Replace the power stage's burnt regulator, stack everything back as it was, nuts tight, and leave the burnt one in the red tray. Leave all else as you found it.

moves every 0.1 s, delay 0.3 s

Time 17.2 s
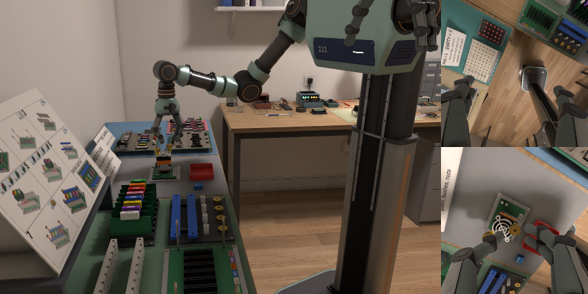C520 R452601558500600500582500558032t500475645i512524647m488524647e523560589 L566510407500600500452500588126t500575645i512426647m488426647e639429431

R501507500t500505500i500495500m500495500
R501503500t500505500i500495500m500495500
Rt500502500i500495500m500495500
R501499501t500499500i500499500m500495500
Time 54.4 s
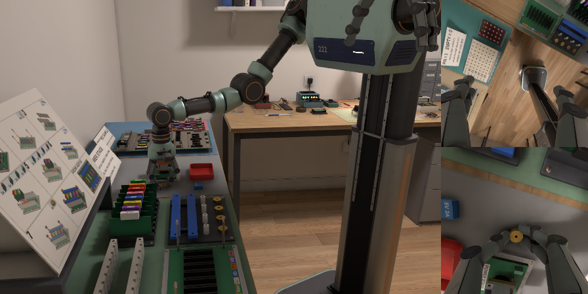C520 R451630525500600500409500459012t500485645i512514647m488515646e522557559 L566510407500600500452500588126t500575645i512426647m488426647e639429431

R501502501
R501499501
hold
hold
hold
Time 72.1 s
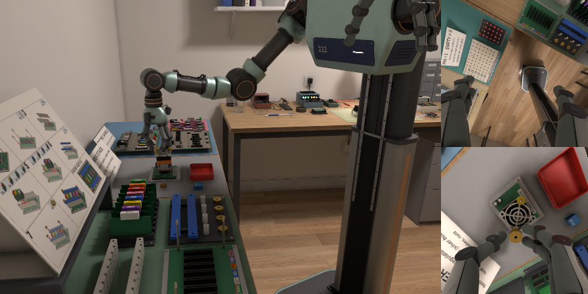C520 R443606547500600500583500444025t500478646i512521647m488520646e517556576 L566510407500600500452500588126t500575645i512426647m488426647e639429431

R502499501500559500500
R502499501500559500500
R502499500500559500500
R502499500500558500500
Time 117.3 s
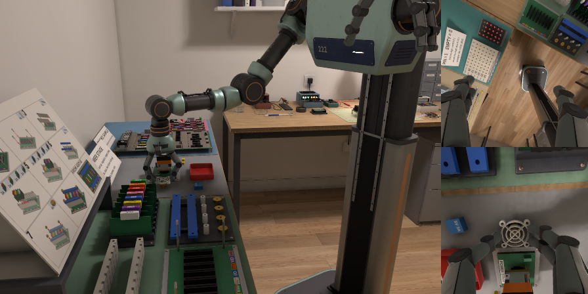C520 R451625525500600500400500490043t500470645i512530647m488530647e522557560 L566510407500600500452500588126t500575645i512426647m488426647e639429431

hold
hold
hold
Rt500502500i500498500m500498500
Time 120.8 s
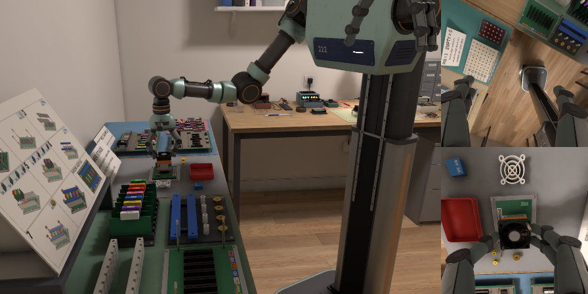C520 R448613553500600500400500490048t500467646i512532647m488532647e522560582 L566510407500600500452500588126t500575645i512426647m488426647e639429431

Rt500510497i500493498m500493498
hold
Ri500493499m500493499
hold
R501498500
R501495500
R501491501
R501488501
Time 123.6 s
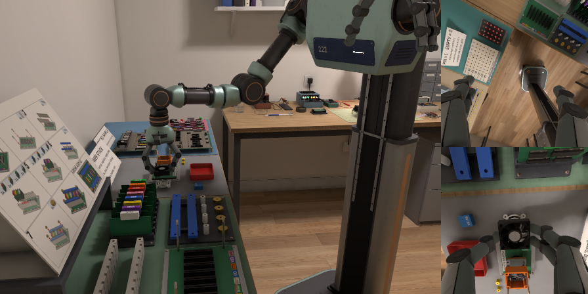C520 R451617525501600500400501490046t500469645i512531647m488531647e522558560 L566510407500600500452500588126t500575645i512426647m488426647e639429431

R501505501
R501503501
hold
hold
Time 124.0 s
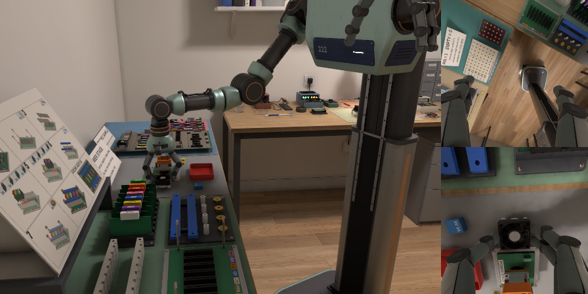C520 R451624525500600500400500490046t500469645i512531647m488531647e522557560 L566510407500600500452500588126t500575645i512426647m488426647e639429431

hold
R501498501t500504499i500496499m500496499
Rt500501500i500499500m500499500
R501497501t500499500i500502500m500502500
R500496501t500498500i500503500m500503500
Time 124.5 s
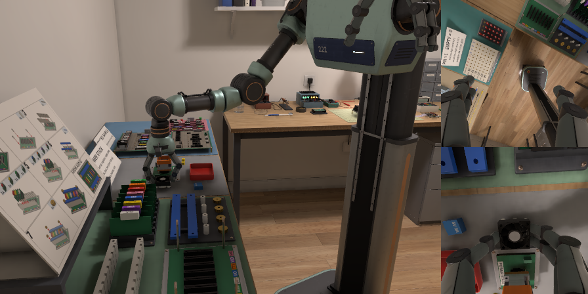C520 R451625525500600500400500490046t500469645i512531647m488531647e522557560 L566510407500600500452500588126t500575645i512426647m488426647e639429431

R500491501t500496500i500504500m500504500
R500483501t500494500i500505500m500505500
R501470501
R501459503
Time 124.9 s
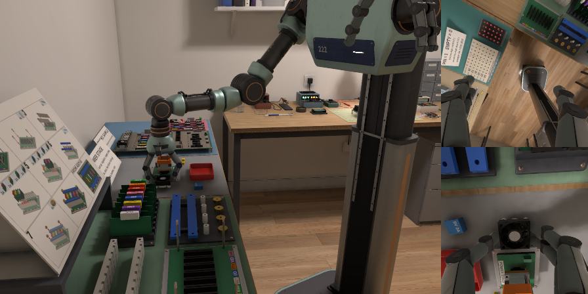C520 R451624525500600500400500490049t500467645i512533647m488533647e522558560 L566510407500600500452500588126t500575645i512426647m488426647e639429431

R499456511
R498460522
R496474536
R495489547
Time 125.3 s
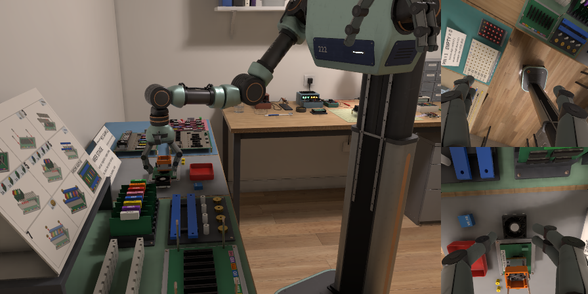C520 R451613525500600500400500490059t500461645i512537647m488537647e522558561 L566510407500600500452500588126t500575645i512426647m488426647e639429431

R494497551
R494501546
R496511531
R499521516
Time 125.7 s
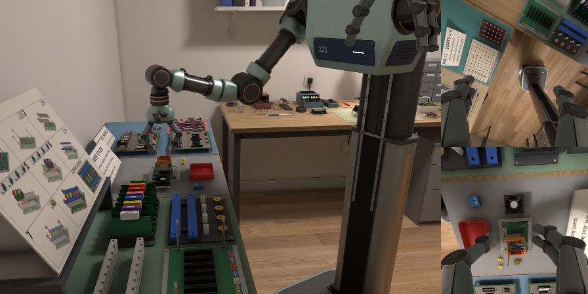C520 R450602538500600500400500490060t500461645i512538647m488538647e521559571 L566510406500600500452500588126t500575645i512426647m488426647e639429431

R501528506
R501529502
R501524500
R501514500
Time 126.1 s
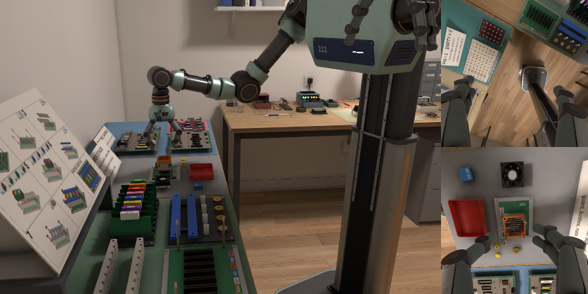C520 R448606552500600500400500490060t500461645i512538647m488538647e521560582 L566510407500600500452500588126t500575645i512426647m488426647e639429431

R501506501
hold
hold
hold
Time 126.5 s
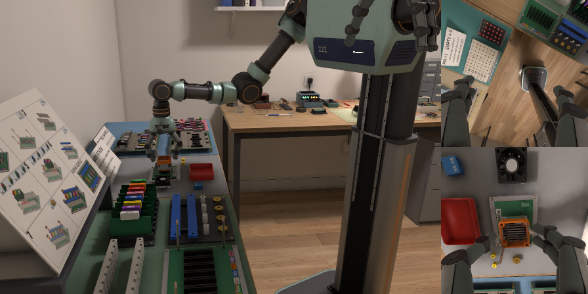C520 R448616553501600500400501490060t500461645i512538647m488538647e522561581 L566510407500600500452500588126t500575645i512426647m488426647e639429431

Rt500505500i500495500m500495500
hold
Rt500505500i500495500m500495500
Rt500505500i500495500m500495500
Rt500505500i500495500m500495500
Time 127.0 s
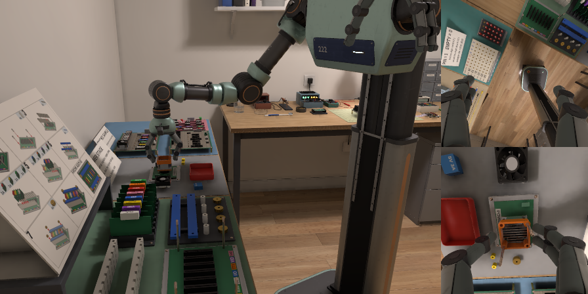C520 R448617553500600500400500490058t500462645i512537647m488537647e522561581 L566510407500600500452500588126t500575645i512426647m488426647e639429431

Rt500505500i500494500m500495500
Rt500502499i500498499m500498499
Rt500505499i500495499m500496499
Rt500509498i500493498m500493498
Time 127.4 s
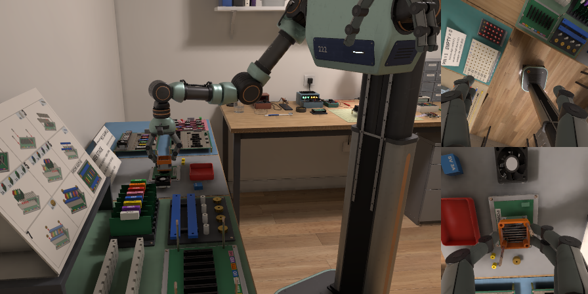C520 R448617553500600500400500490047t500468646i512532647m488532647e522561581 L566510407500600500452500588126t500575645i512426647m488426647e639429431

hold
Rt500509498i500492499m500493499
Rt500509498
R501497500
R501493500
R501489500
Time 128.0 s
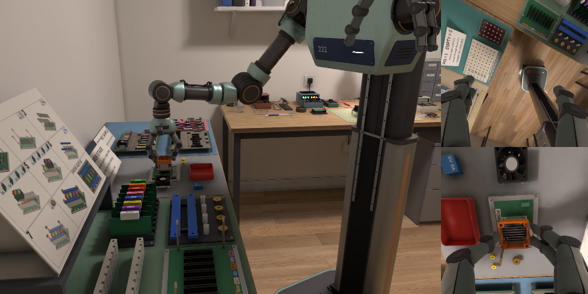C520 R448617553500600500400500490046t500468645i512531647m488531646e522561581 L566510407500600500452500588126t500575645i512426647m488426647e639429431

R501486501
R501486501
R501486501
R501485501
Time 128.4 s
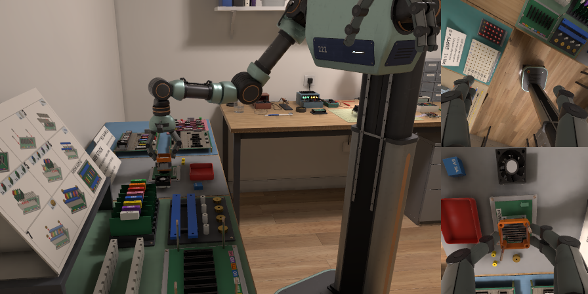C520 R448614552500600500400500490046t500468645i512531647m488531647e522561582 L566510407500600500452500588126t500575645i512426647m488426647e639429431

R501485500
R501486501
R501486501
R501486499
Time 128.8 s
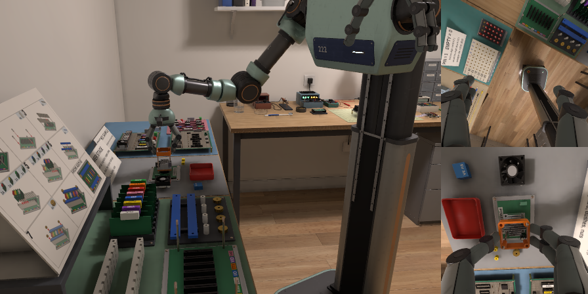C520 R448608553500600500400500490046t500468645i512531647m488531647e522560582 L566510407500600500452500588126t500575645i512426647m488426647e639429431

R501487495
R503490486
R504495476
R505499466
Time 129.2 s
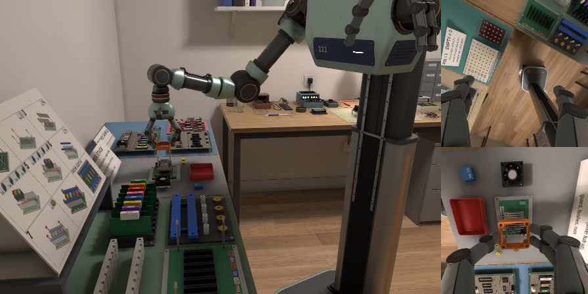C520 R448603552500600500400500490046t500468645i512531647m488531647e521559583 L566510407500600500452500588126t500575645i512426647m488426647e639429431

R506500461
R506502460
R506508463
R505516471
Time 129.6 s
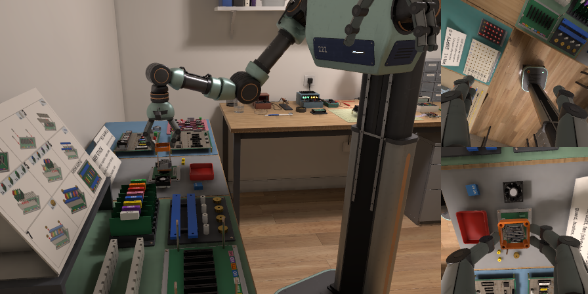C520 R449601541500600500400500490046t500468645i512531647m488531647e520559575 L566510407500600500452500588126t500575645i512426647m488426647e639429431

R504525481
R502530491
R501532498
R501526501
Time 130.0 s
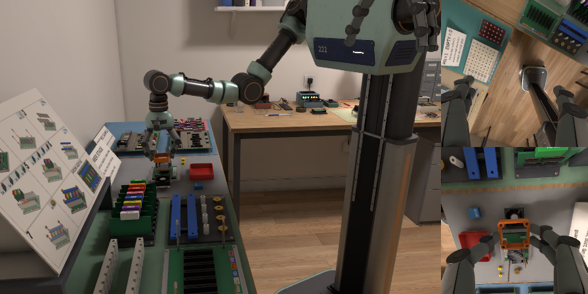C520 R450606526500600500400500490046t500468645i512531647m488531647e521557562 L566510406500600500452500588126t500575645i512426647m488426647e639429431

R501516502
R501509501
R501506501
R501504501
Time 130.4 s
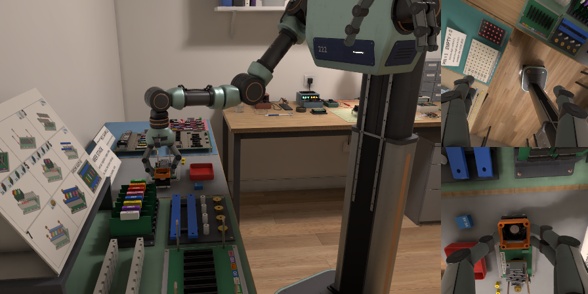C520 R451618525500600500400500490046t500468645i512531647m488531647e522558560 L566510407500600500452500588126t500575645i512426647m488426647e639429431

hold
hold
Rt500507499i500494499m500495499
R500498501t500502500i500498500m500498500
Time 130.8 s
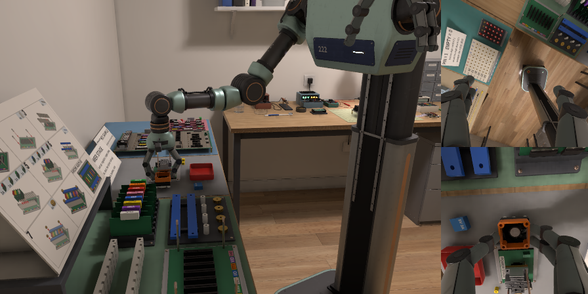C520 R451621525500600500400500490046t500468645i512531647m488531647e522558560 L566510407500600500452500588126t500575645i512426647m488426647e639429431

Rt500499500i500501500m500501500
R501496501t500498500i500502500m500502500
R501490501t500497500i500504500m500504500
R501481501t500496500i500504500m500505500
R500466503t500495500i500505500m500505500
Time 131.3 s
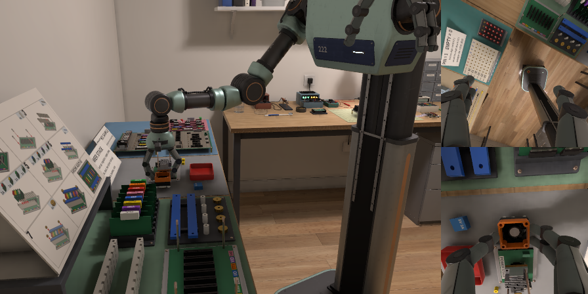C520 R451621525500600500400500490048t500467646i512532647m488532647e522558560 L566510407500600500452500588126t500575645i512426647m488426647e639429431

R500456508
R497461524
R496475540
R494489551
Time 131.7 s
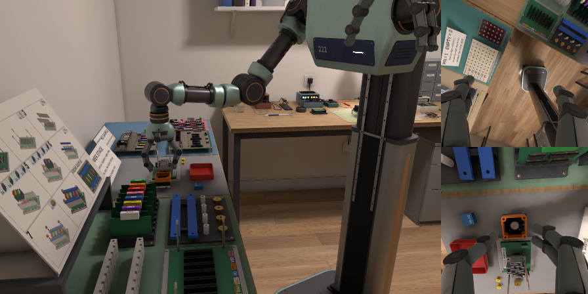C520 R451611525500600500400500490057t500462646i512536647m488537647e522558561 L566510407500600500452500588126t500575645i512426647m488426647e639429431

R494497554
R495506544
R497513529
R499526514
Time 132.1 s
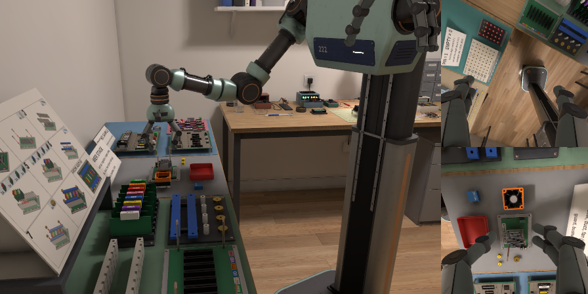C520 R449602542500600500400500490060t500461645i512538647m488538647e521559572 L566510407500600500452500588126t500575645i512426647m488426647e639429431

R500538505
R501542500
R501536500
R501526500
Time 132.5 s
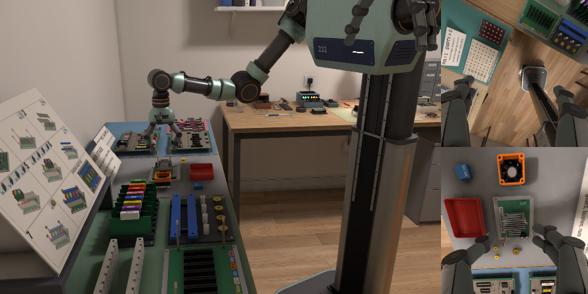C520 R448610553500600500400500490060t500461645i512538647m488538647e521560582 L566510407500600500452500588126t500575645i512426647m488426647e639429431

R501515501
R501506501
hold
hold
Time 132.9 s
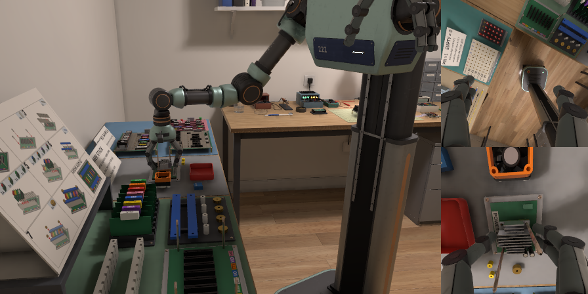C520 R448624552501600500400501490060t500461645i512538647m488538647e523561580 L566510407500600500452500588126t500575645i512426647m488426647e639429431

R501499500
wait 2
Rt500505500i500495500m500495500
hold
Rt500505500i500495500m500495500
Rt500505500i500494500m500495500
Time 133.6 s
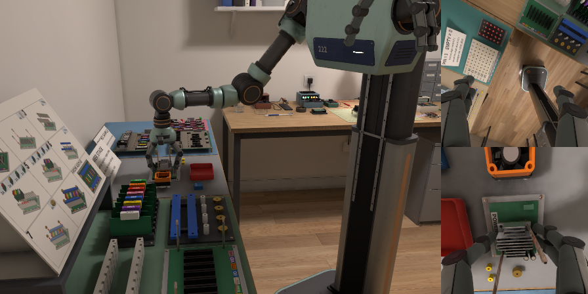C520 R448625552500600500400500490060t500461645i512538647m488538647e523561580 L566510407500600500452500588126t500575645i512426647m488426647e639429431

Rt500505500i500494500m500495500
Rt500505500i500499499m500495500
Rt500503499i500497499m500497499
Rt500509498i500492498m500494498
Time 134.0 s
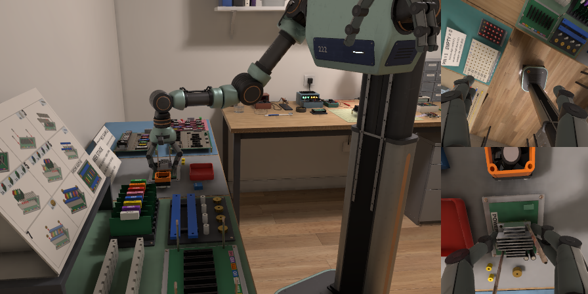C520 R448625552500600500400500490049t500467646i512533647m488533647e523561580 L566510407500600500452500588126t500575645i512426647m488426647e639429431

Rt500514496i500488497m500489497
Rt500515496i500487497
Rm500488498
hold
R501497501
R501493501
R501489501
R501487500
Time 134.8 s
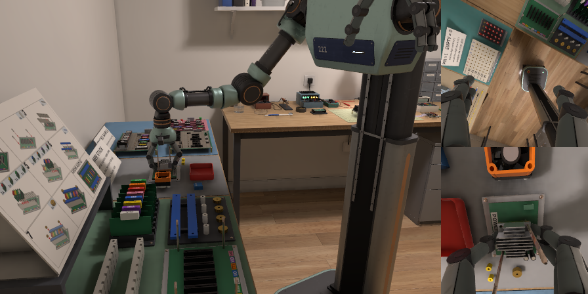C520 R448625552500600500400500490045t500469645i512531647m488531646e523561580 L566510407500600500452500588126t500575645i512426647m488426647e639429431

R501486501
R501486501
R501486501
R501487500
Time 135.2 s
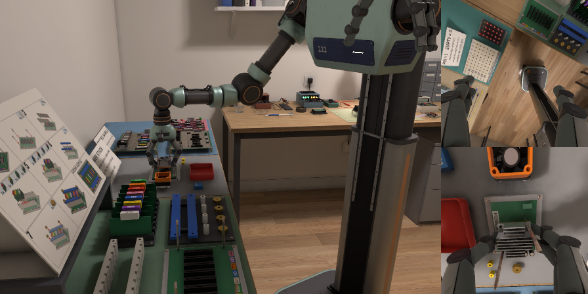C520 R448622552500600500400500490045t500469645i512531647m488531647e523561580 L566510407500600500452500588126t500575645i512426647m488426647e639429431

R501486500
R501486501
R501486501
R501486500
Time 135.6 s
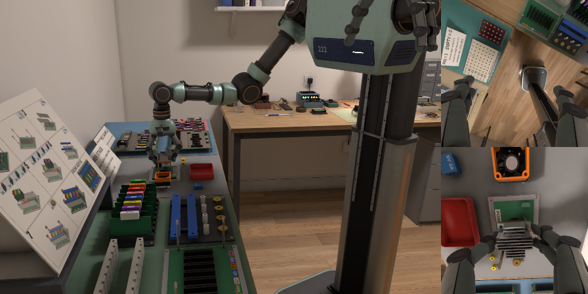C520 R448617552500600500400500490045t500469645i512531647m488531647e523561581 L566510407500600500452500588126t500575645i512426647m488426647e639429431

R501486500
R501486501
R500487501
R501487501
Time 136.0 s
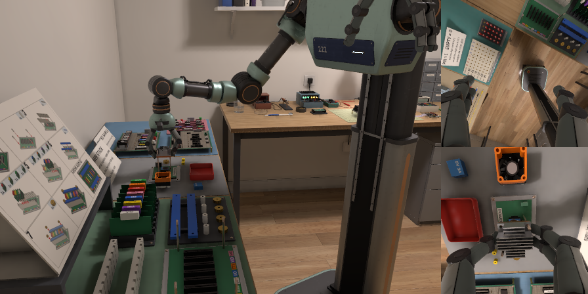C520 R448612552500600500400500490045t500469645i512531647m488531647e522560582 L566510407500600500452500588126t500575645i512426647m488426647e639429431

R500487503
R500486507
R499489517
R498495529
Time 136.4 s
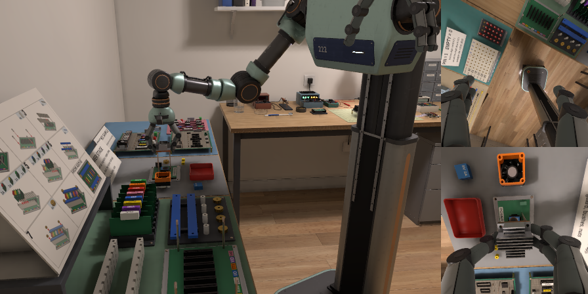C520 R448607552500600500400500490045t500469645i512531647m488531647e521560582 L566510407500600500452500588126t500575645i512426647m488426647e639429431

R496499539
R495501544
R495506542
R496514537
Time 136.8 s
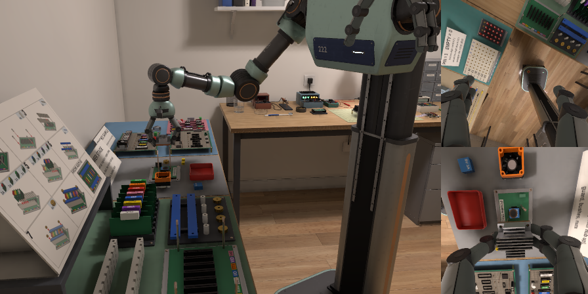C520 R448603559500600500400500490045t500469645i512531647m488531647e520559589 L566510407500600500452500588126t500575645i512426647m488426647e639429431

R498524526
R499532513
R501535504
R501535500
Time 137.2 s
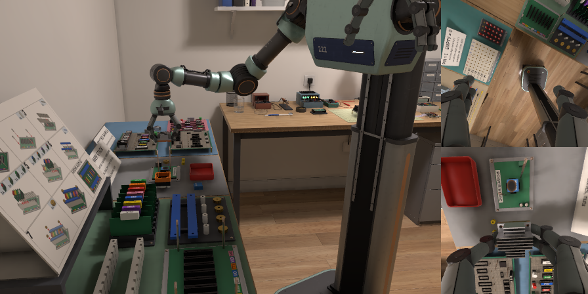C520 R446607576500600500400500490045t500469645i512531647m488531647e521556601 L566510407500600500452500588126t500575645i512426647m488426647e639429431

R501528500
R501518500
R501511501
R501507500
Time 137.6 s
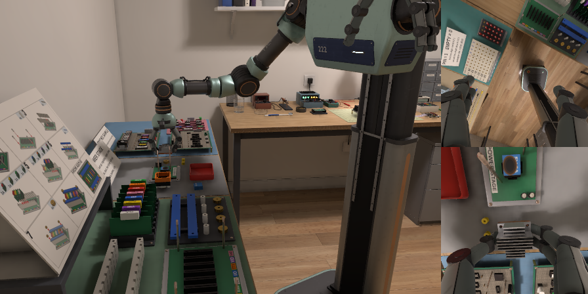C520 R446621580501600500400501490045t500469645i512531647m488531647e522557600 L566510407500600500452500588126t500575645i512426647m488426647e639429431

R501504500
hold
hold
hold
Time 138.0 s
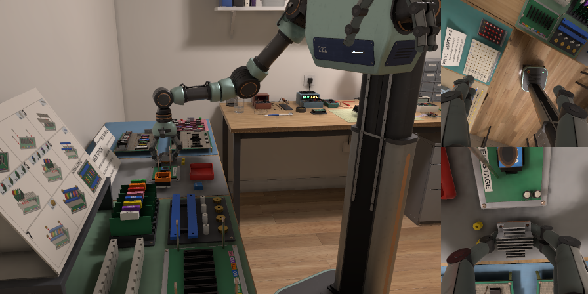C520 R446628580500600500400500490045t500469645i512531647m488531647e522558597 L566510407500600500452500588126t500575645i512426647m488426647e639429431

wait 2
Rt500507498i500494499m500494499
R501498500t500499500i500499500m500499500
Rt500499500i500502500m500502500
R501498500t500498500i500503500m500503500
R501497500t500497500i500504500m500504500
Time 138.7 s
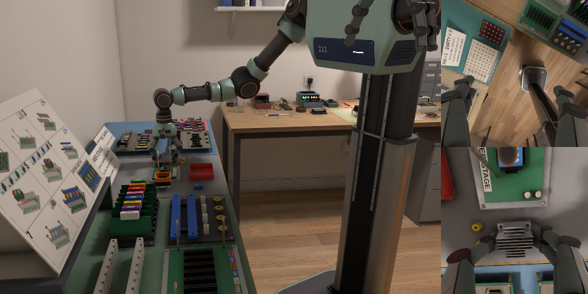C520 R446628579500600500400500490045t500469645i512531647m488531647e522558597 L566510407500600500452500588126t500575645i512426647m488426647e639429431

R501496501t500494500i500506500m500506500
R501490501i500504500
R501482500t500497500i500503500m500503500
R501467500
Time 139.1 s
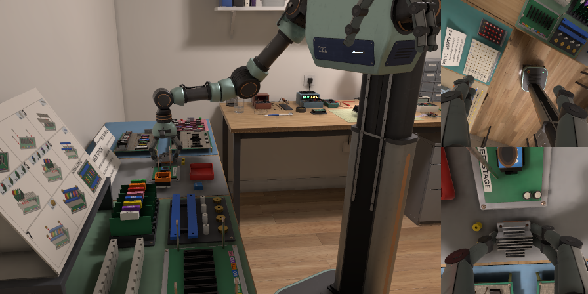C520 R445628579500600500400500490051t500466645i512534647m488533647e522558597 L566510407500600500452500588126t500575645i512426647m488426647e639429431

R501455500
R501450497
R502453491
R504468475
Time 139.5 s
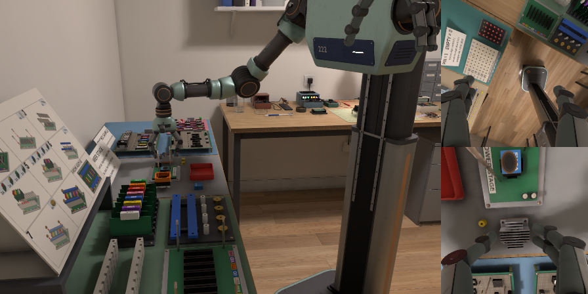C520 R446620579500600500400500490059t500461645i512537647m488538647e523557600 L566510407500600500452500588126t500575645i512426647m488426647e639429431

R506483459
R508495449
R508500449
R506509464
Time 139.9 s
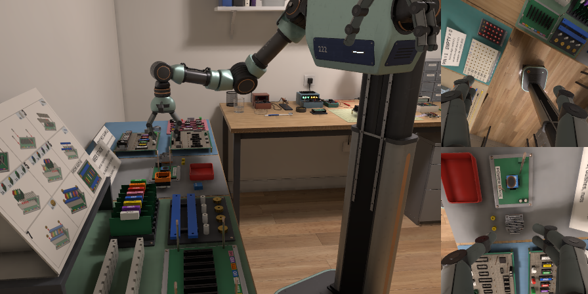C520 R446603575500600500400500490059t500461645i512538647m488538647e520555601 L566510407500600500452500588126t500575645i512426647m488426647e639429431

R504518479
R502531492
R501538499
R501534501
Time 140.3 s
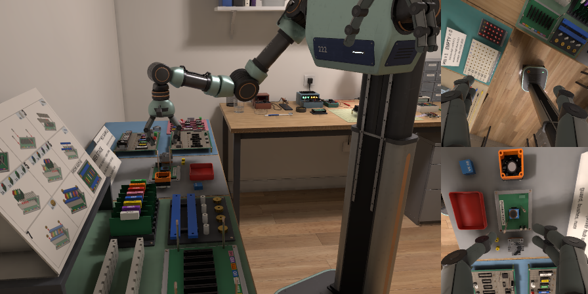C520 R448603555500600500400500490059t500461645i512538647m488538647e520559585 L566510406500600500452500588126t500575645i512426647m488426647e639429431

R501523501
R501511500
hold
hold
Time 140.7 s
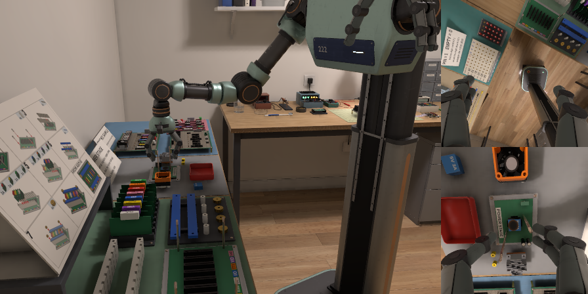C520 R448617553501600500400501491059t500461645i512538647m488538647e522561581 L566510407500600500452500588126t500575645i512426647m488426647e639429431

hold
R501501501t500505500i500495500m500495500
R501505501
R501511501t500505500i500495500m500495500
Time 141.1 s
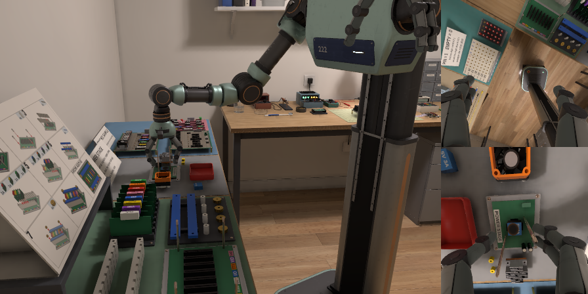C520 R448620553500600500400500490059t500461645i512538647m488538647e523561581 L566510407500600500452500588126t500575645i512426647m488426647e639429431

R500513500t500505500i500495500m500495500
R500511500t500505500i500495500m500495500
R501507500t500505500i500495500m500495500
R501503501t500505500i500495500m500494500
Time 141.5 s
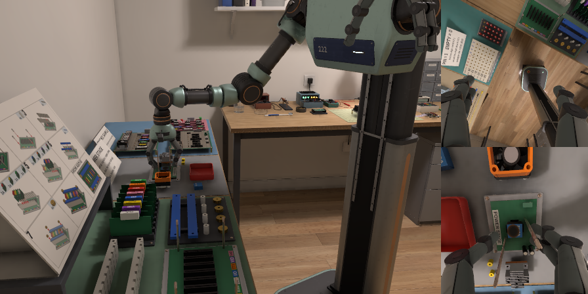C520 R448624553500600500400500490050t500466645i512533647m488533647e523561581 L566510407500600500452500588126t500575645i512426647m488426647e639429431

Rt500505500i500495500m500494500
R501499501t500505500i500495500m500494500
Rt500505500i500495500m500494500
Rt500505500i500495500m500494500
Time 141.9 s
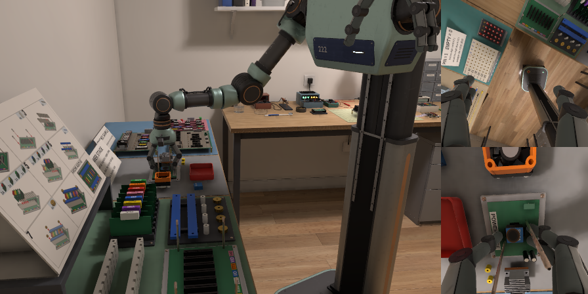C520 R448626553500600500400500490038t500472645i512527647m488527647e523561580 L566510407500600500452500588126t500575645i512426647m488426647e639429431

Rt500505500i500495500m500494500
Rt500505500i500495500m500499500
Rt500501499i500498499m500497499
Rt500504498i500496498m500495498
